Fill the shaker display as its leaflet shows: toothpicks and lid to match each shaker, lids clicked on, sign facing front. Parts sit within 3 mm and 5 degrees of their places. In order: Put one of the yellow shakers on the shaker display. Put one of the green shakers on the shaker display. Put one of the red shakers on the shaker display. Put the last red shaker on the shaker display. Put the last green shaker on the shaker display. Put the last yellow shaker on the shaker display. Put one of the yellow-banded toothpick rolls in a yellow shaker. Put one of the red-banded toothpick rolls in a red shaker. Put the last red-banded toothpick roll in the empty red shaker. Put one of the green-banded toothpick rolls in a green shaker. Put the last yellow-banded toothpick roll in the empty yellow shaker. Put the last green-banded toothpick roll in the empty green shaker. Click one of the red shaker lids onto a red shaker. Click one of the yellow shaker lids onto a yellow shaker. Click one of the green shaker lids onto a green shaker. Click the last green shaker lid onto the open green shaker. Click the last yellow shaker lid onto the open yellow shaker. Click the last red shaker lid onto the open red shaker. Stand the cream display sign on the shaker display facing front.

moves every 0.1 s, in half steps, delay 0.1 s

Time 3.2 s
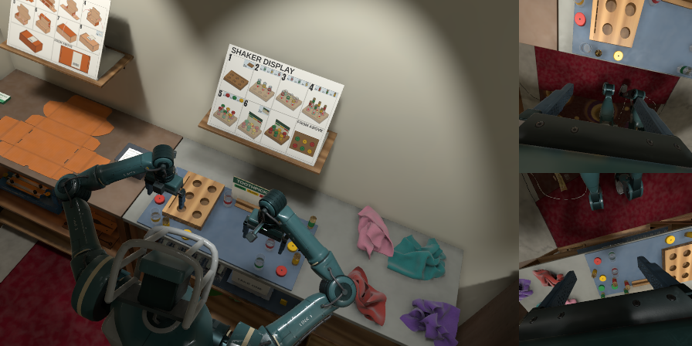C551 R539811431500600500409500541110e589789384 L459822472499600499591500459110e392796458

hold
B501501500
B502504500
B504508500
B507513501
B509517501
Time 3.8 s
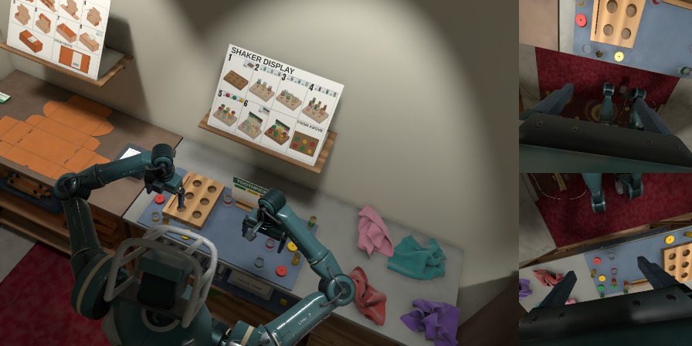C551 R538811432500600500409500541110e588789386 L458821474499600500591500459110e391796460

B511521501
B513524501
B515527501
B516530501
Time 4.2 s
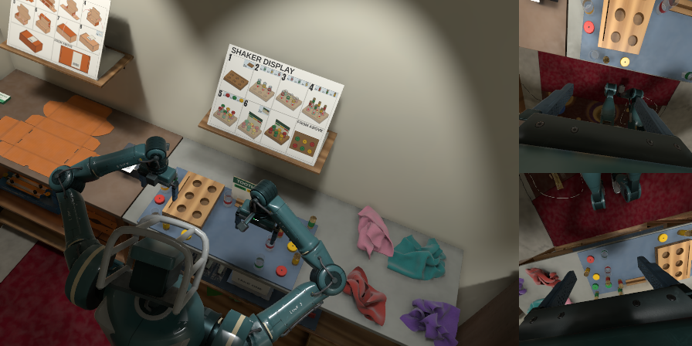C551 R532811440500600500409500541110e582789394 L451821481499600500591500459110e384796467

B517533501
B518535501
B519536501
B520538502
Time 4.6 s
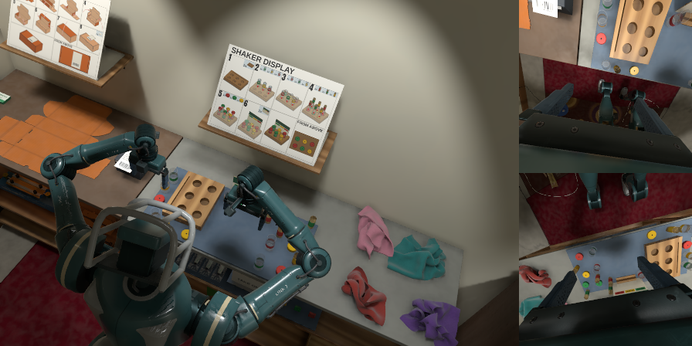C551 R522811453500600500409500541110e572789407 L441821494499600499591500459110e374796479

B520538502
B520539502
B520538501
B520537501
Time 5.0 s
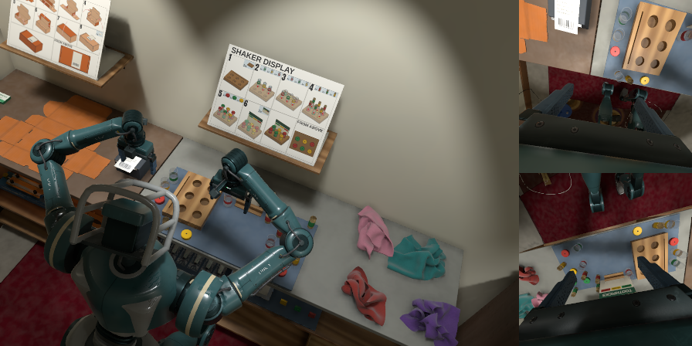C551 R510811468500600500409500540110e560789422 L429822508499600499591500460110e362796493

B520536501
B519535502
B517533501
B515530501
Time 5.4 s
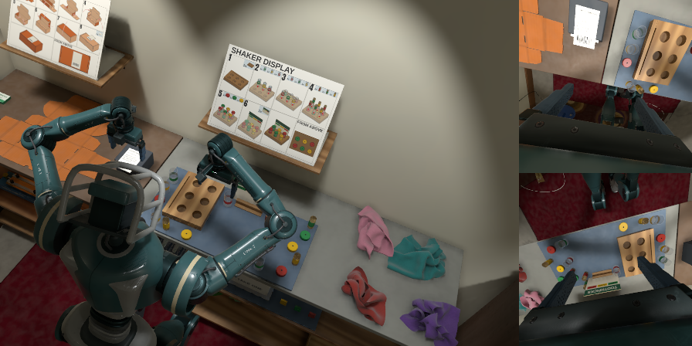C551 R499811482500600500408500540110e549789437 L418822522499600499592500460110e351796507

B514527501
B513524501
B511521501
B509517501
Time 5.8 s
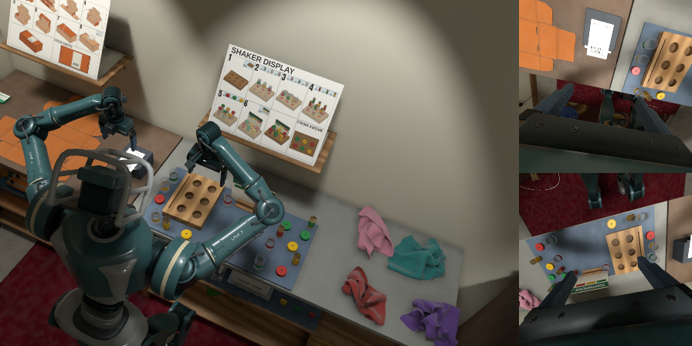C551 R490811493500600500408500540110e541789447 L409822533499600499592500460110e342796518

B507513501
B505508500
B502504500
hold
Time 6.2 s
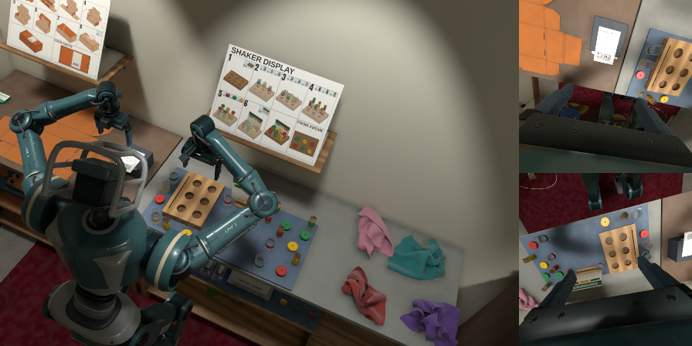C551 R486811499500600500408500540110e536789453 L404822538499600499592500460110e338796523

hold
hold
hold
R488508511500502500500e493490505 L481500495e480494489
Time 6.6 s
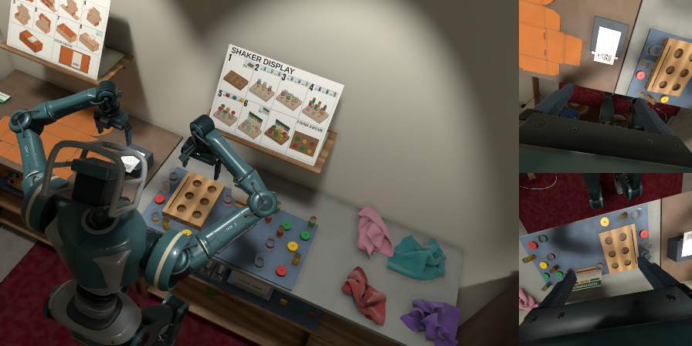C551 R486811498500600500408500540110e536789453 L404822538499600499592500460110e337796523

R474518526500506500500e486480512 L459500490e459486475
R460530537500508500500e477474520 L436500487e438482459
R452544544500510500460e469472524 L420500485e424484447
R449556549500512500460e465472528 L408500481e423500439
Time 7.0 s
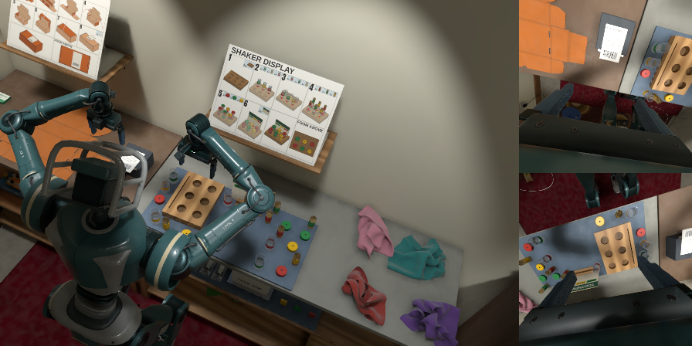C551 R481815503500600500410500543110e533786455 L396822537499600500592500460110e329794518

R446562552502514501460e460490537 L404500480
R446568554502514501460 L410500482
R448572553502514501462 L423500485
R449572551502514501500 L443500488
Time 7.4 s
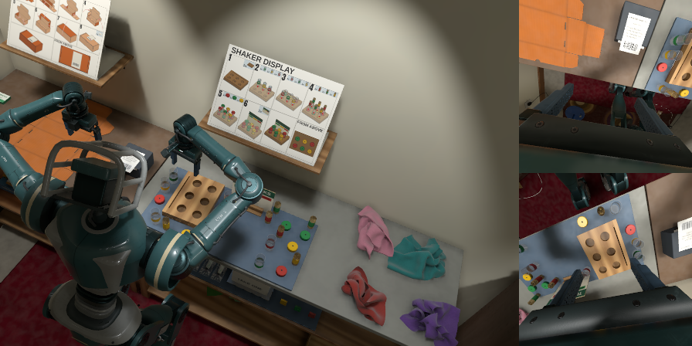C551 R470828514500600499414500551081e525784463 L377822532500600499592500460110e314796505

R449572551500514500500 L461500492
R449572551500514500500 L480500497
R447574550502514501500
R451576548502514501500
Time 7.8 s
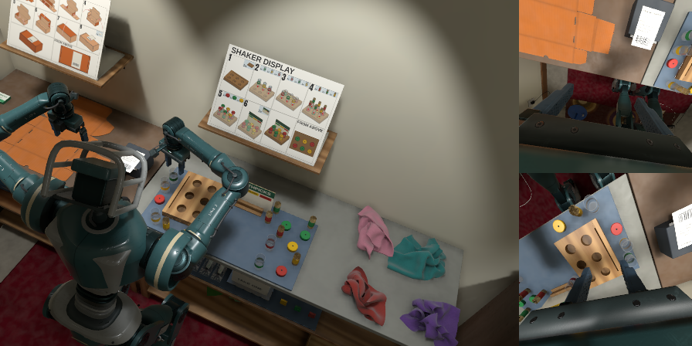C551 R459844525500600499420501560052e514791474 L368822530500600499592500460110e308799499

R456576542502512501500
R465574534501512498500
R476564524501510498500
R486552514502506501500
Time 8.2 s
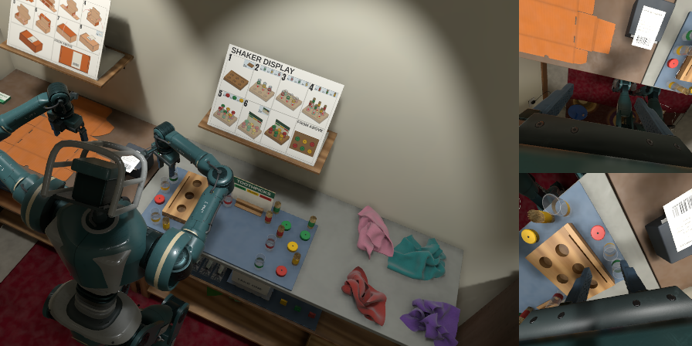C551 R450860534500600499426501567052e502799481 L368822531500600499592500460110e308799499

R493536505502504501500
R499520502
hold
hold
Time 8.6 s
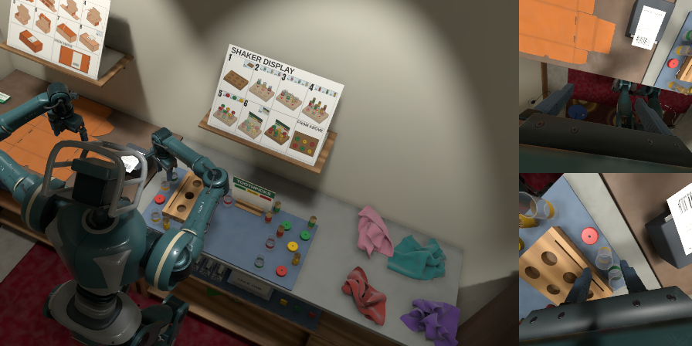C551 R448868536500600500429500570052e500804482 L368822531500600499592500460110e308799499

hold
R501512498
R501528496
R501544496
R501546498
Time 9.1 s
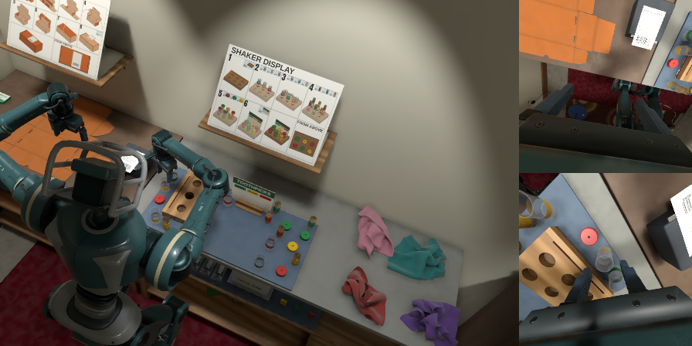C551 R448871535500600500429500570052e500805482 L368822531500600499592500460110e308799499

R500534500
R500518500
R500506500
hold
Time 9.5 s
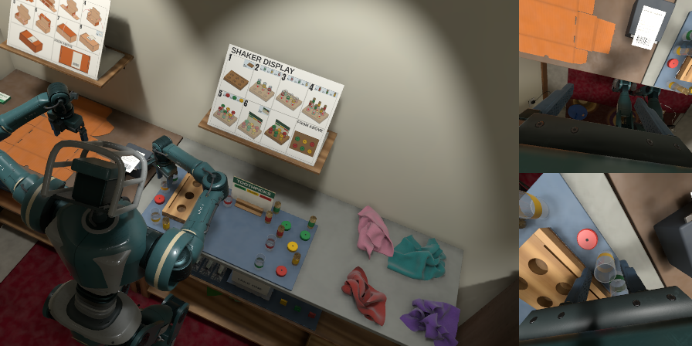C551 R448878535500600500429500570052e500809482 L368822531500600499592500460110e308799499

R500500500500500500476
hold
hold
hold
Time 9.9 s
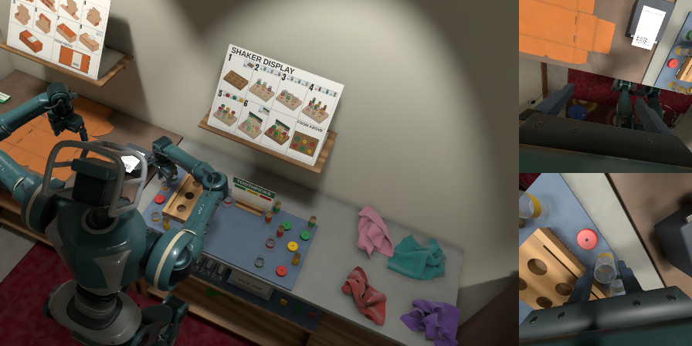C551 R448878535500600500428500570040e500809482 L368822531500600499592500460110e308799499

hold
hold
R500500500500500500491
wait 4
R500482500
R503464500
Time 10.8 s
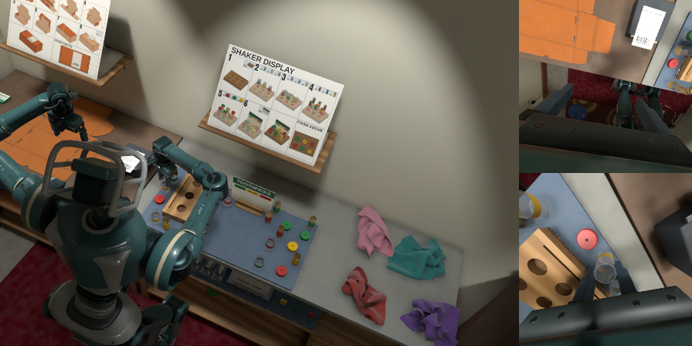C551 R448878535500600500428500570034e500809482 L368822531500600499592500460110e308799499

R512452494
R526448487
R546452481
R565462473e562470470
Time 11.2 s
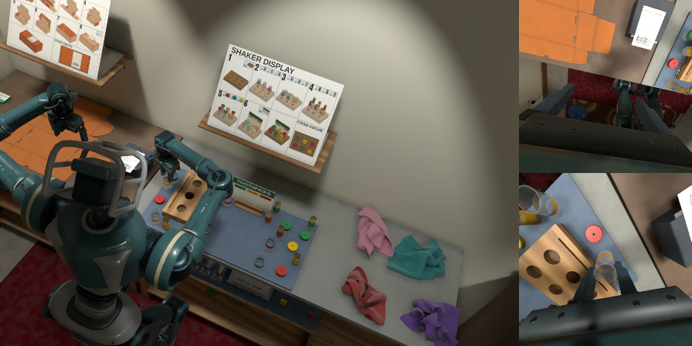C551 R452868533500600501428500570034e503804481 L368822531500600499592500460110e308799499

R576476469
R577486467
R566498471
R551506477
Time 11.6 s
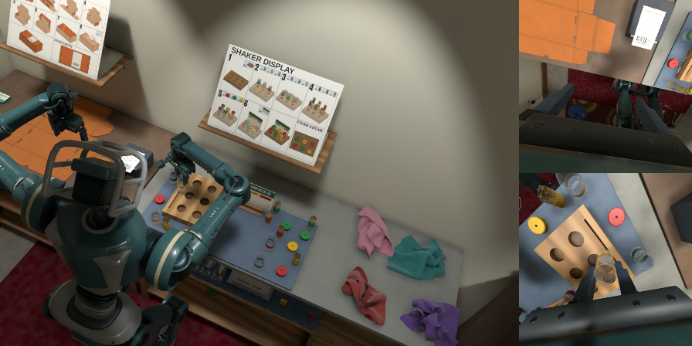C551 R468863527500600500429500570034e518800473 L368822531500600499592500460110e308799499

R532516485
R518520494
R507514498
hold
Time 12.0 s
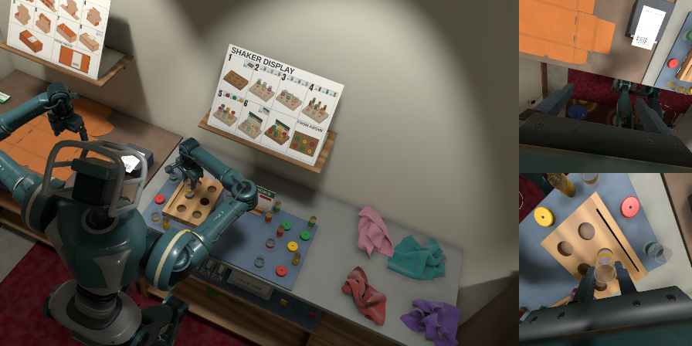C551 R474866524500600500429500570034e524801469 L368822531500600499592500460110e308799499

hold
R500506500
R500512500
R502518501
R500520503
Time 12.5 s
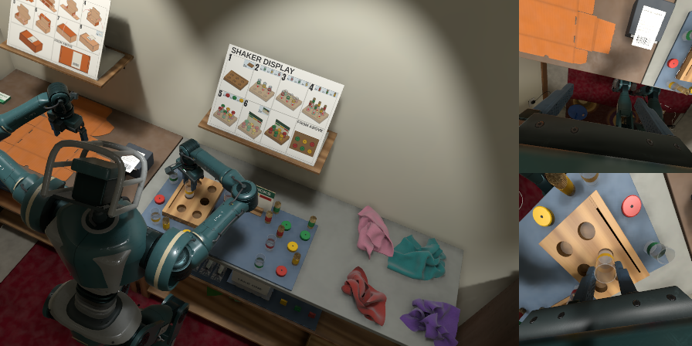C551 R474868524500600500429500570034e524802468 L368822531500600499592500460110e308799499

R499524502
R498526499
R500522500
R500514500
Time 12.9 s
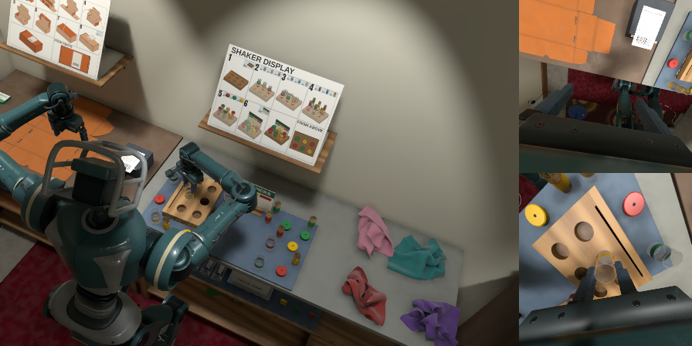C551 R474873524500600500429500570034e524804469 L368822531500600499592500460110e308799499

R500508500
hold
hold
R500502500499500502514
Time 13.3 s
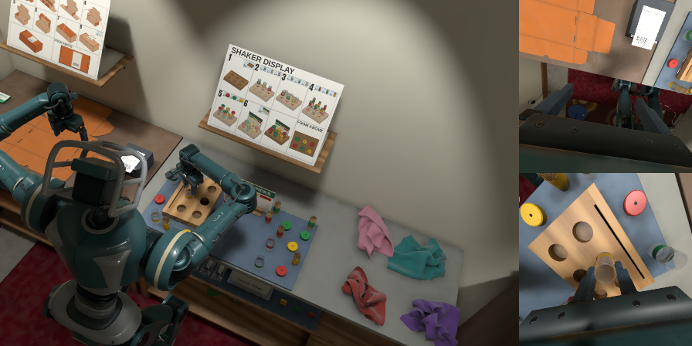C551 R474874524500600500428500570034e524805469 L368822530500600499592500460110e308799499

R500502500499500502512
hold
hold
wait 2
R500482500500504500500
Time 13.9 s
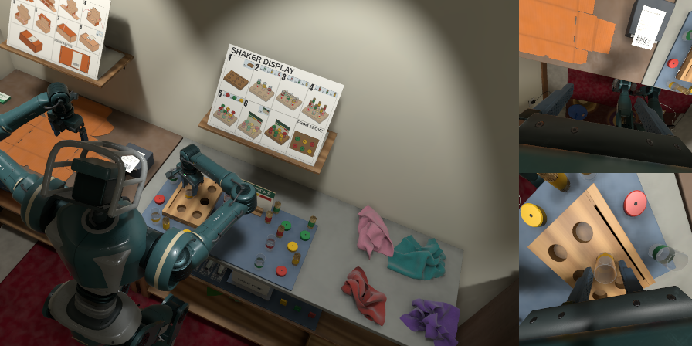C551 R474875524500600500428500570046e524806469 L368822531500600499592500460110e308799499

R498464503500508500500
R490454513501516498500
R480456525500524500506
R466468542500530500500
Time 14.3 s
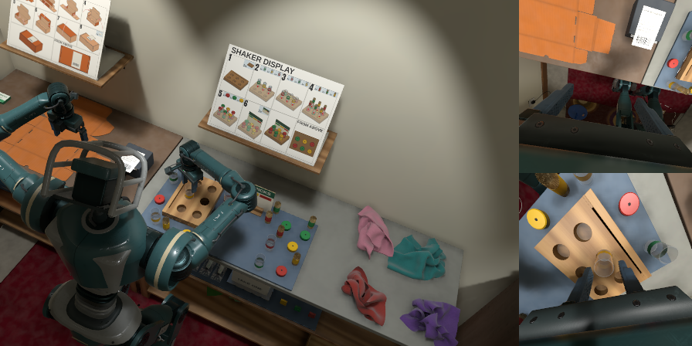C551 R473868525500600500433500574046e523803469 L368822530500600499592500460110e308799499

R456484555500532500500
R449498561500534500500
R449508561500534500500
R455514556500532500500
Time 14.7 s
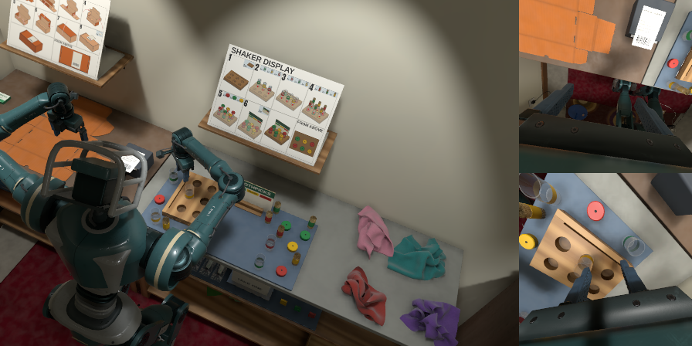C551 R464864536500600500453500588052e511802477 L368822531499600499592500460110e308799499

R461516549500526500500
R473516534503518500500
R483516522503512500500
R491510511
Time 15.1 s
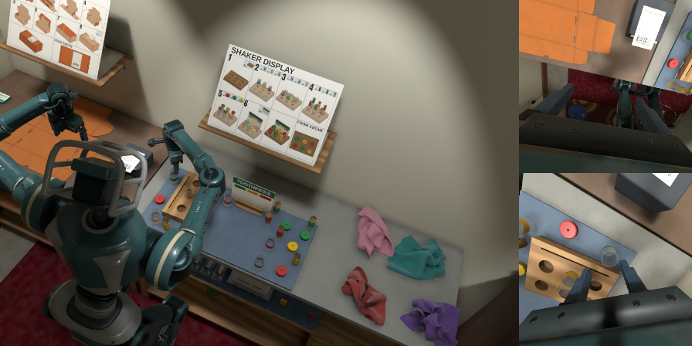C551 R456867546500600499471501596052e496805483 L367822531500600499592500460110e308799499

R498504503
hold
hold
R502514501
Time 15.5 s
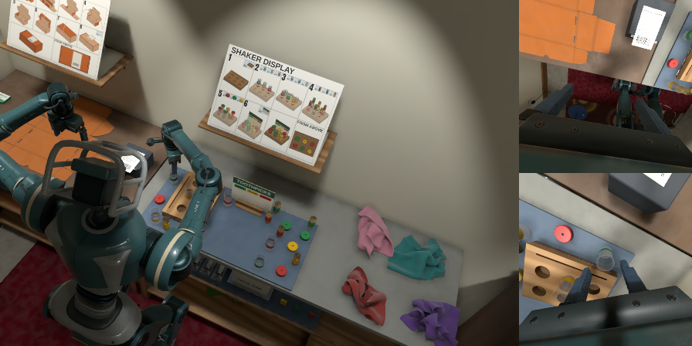C551 R455868548500600500473500596052e494806483 L368822531500600499592500460110e308799499

R502528501
R500542500
R500544500
R500534500
